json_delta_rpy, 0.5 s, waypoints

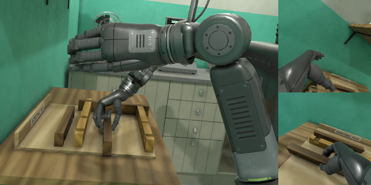R 478 -170 46, -1 41 -91, 100 3 0, 21, tips 15 29 124, 23 65 125, 6 65 125, -10 40 64, -21 39 58. L 498 261 350, 34 -88 -33, -94 -34 -5, 96, tips 15 12 123, 21 -106 124, 4 -106 125, -13 -107 122, -28 -104 102. Base. Camera 489 832 406, -10 -97 -22, -99 8 11

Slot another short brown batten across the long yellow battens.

{"right": {"position": {"x": -1.8, "y": 2.3, "z": 52.4}, "rotation": {"roll": -0.4, "pitch": 0.2, "yaw": -0.5}, "grip": 0.06, "thumb": {"thumb_x": 3.0, "thumb_y": 27.0, "thumb_z": -10.0}, "index": {"index_x": -2.0, "index_y": -15.0, "index_z": -5.0}, "middle": {"middle_x": -1.0, "middle_y": -14.0, "middle_z": -6.0}, "ring": {"ring_x": 0.1, "ring_y": -0.1, "ring_z": -5.7}, "little": {"little_x": 0.7, "little_y": 0.4, "little_z": -4.7}}, "left": {"position": {"x": -0.3, "y": -0.8, "z": 0.3}, "rotation": {"roll": 0.0, "pitch": -0.1, "yaw": 0.0}}, "base": {"forward": 0.0, "left": -0.1, "turn_left": 0.0}}
